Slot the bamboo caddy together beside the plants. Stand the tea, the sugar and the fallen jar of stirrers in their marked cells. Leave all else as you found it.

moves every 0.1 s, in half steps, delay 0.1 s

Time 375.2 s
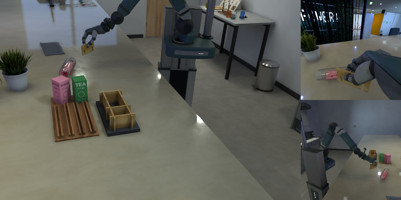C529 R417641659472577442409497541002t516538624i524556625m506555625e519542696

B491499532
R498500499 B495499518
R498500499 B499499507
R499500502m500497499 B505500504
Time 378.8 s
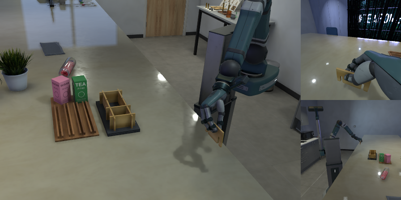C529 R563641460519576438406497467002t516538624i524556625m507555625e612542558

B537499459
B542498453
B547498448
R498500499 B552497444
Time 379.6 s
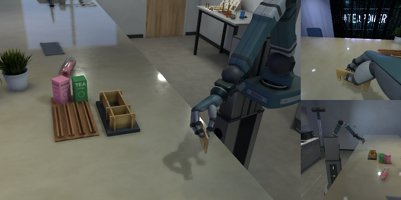C529 R550641451501576435400496494002t516538624i524556625m507555625e624542532

B570495428
B573494426
B574494425
B575494425
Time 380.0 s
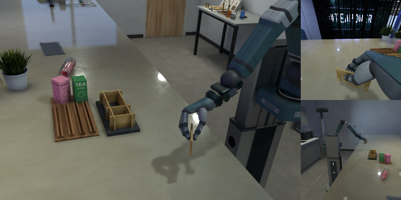C529 R537641447486576437402496518002t516538624i524556625m507555625e628542505

B575494426
B576494426
B576494426
B574494428
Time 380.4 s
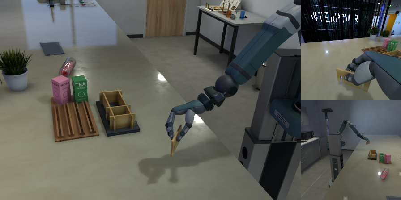C529 R526641446474576441407496537002t516538624i524556625m507555625e627542487

B572494429
B569495432
B567495435
Rt500507498m499496498 B564495438
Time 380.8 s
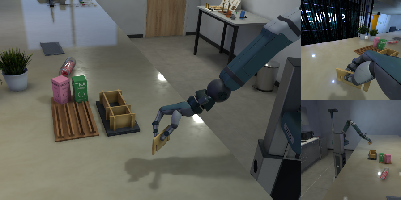C529 R512641446460576449419496558002t516538624i524556625m507555625e619542460

B561496441
B556496446
B551497450
B546497455
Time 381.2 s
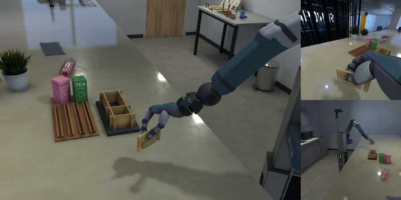C529 R504641448453576456429496570002t515538624i524556625m506555625e613542448

B541498462
R500500500 B536498467
B529498474
B523499480
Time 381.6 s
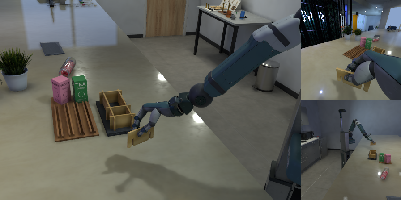C529 R496642452447576463439497580002t515538624i524556625m506555625e604542436

R502500501 B517499487
B511499492
hold
hold
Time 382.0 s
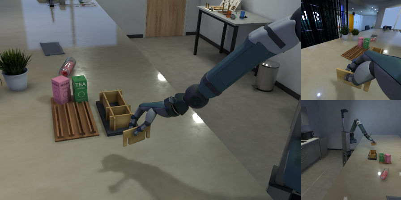C529 R494642452446576465442497582002t515538624i524556625m506555625e601542432

R502498501
hold
hold
hold
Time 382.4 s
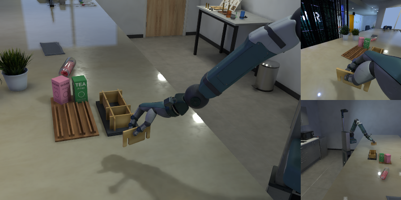C529 R494641452446576465442497581002t515538624i524556625m506555625e601542432

hold
hold
R500500500
hold
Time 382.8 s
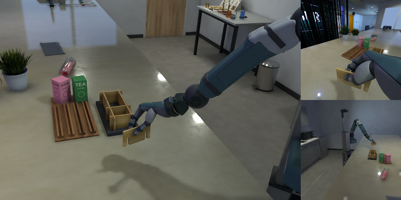C529 R494641452446576465442497582002t515538624i524556625m506555625e601542432

hold
R492498521500504500500
R484496545501506498500
R477494570501510498500
R471492585503512500500
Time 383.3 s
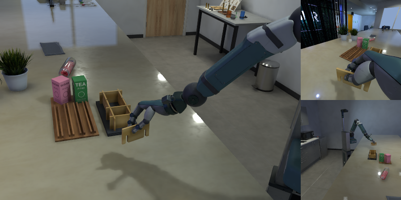C529 R492641457445577466444497583002t515538624i524556625m506555625e600543434

R468492595503512500500
R468490598503512500500
R470490599501512498500
R470490599501512498500
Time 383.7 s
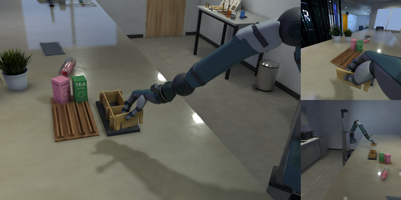C529 R486640475443578472451496587002t515538624i524556625m506555625e596547440

R470492599503510500500
R469492601504510498500
R469490601504510498500
R468490598503510500500
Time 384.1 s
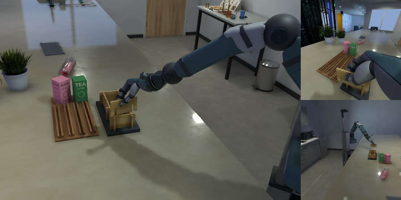C529 R479638496443579478458496591002t515538624i524556625m506555625e590554448

R470492599503510500500
R470492599501508498500
R468494598501508498500
R470502597503508500500
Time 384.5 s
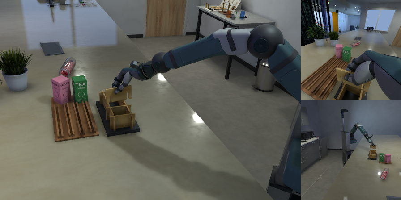C529 R472636516443580482464495593002t515538624i524556625m506555625e584564457

R472518591503506500500
R477534580503506500500
R484542553
R493542527
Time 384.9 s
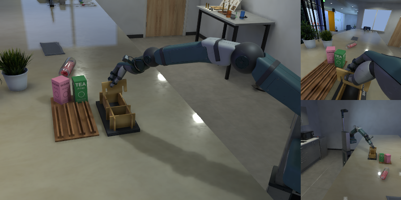C529 R465641536443581486469495595002t515538624i524556625m506555625e577585468

R499526509
hold
hold
hold
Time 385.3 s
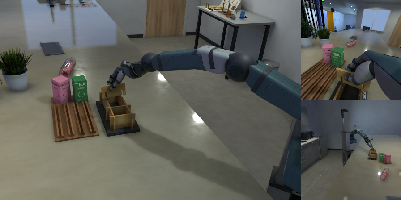C529 R464645538443581487469494595002t515538624i524556625m506555625e576588468

R500500500500500500500
R500496500
R500484500t499507498i499496498
R500472500
R501478498
R501490498
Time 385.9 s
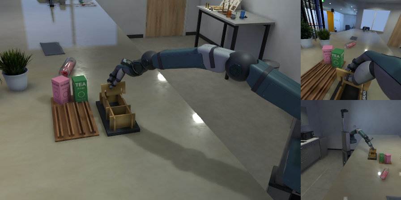C529 R464642539443581487469494595002t514538624i524555625m506555625e576586468

hold
hold
B499500500
R500500500 B490500500
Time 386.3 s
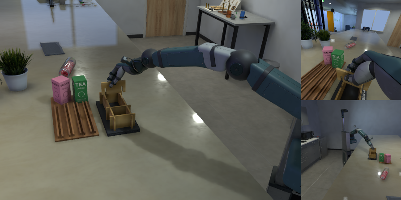C529 R464641538443581487469494595002t514538624i524555624m506555625e576586468

B475500499
B462501492
B459501485
B466501488
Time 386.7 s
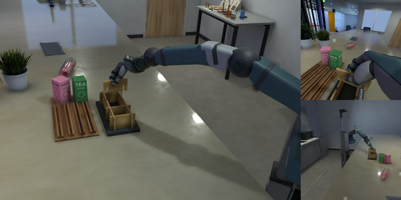C529 R468641546443581486468494594002t514538624i524555624m506555625e580586475

B482501490
Rt501508497
hold
hold
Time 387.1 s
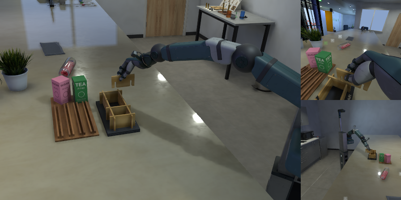C529 R473641555443581487470494595002t515538624i524555625m506555625e585586484

hold
hold
hold
hold
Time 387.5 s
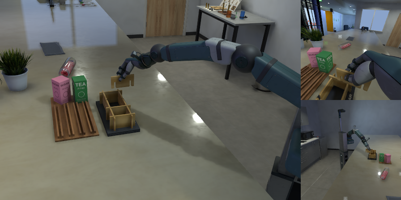C529 R473641555443581487469494595002t515538624i524555625m506555625e585586484

hold
hold
R491504481499498502500
R484508461498498503500
R477514444496496505500
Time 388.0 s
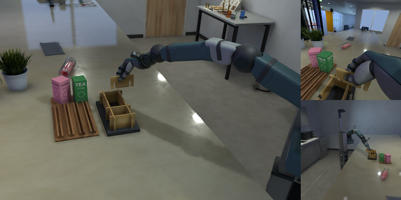C529 R472642553443581486469494595002t515538624i524555625m506555625e584586483

R474514437496496505500
R475512442495496504500
R482510457496498502500
R489506475499498502500
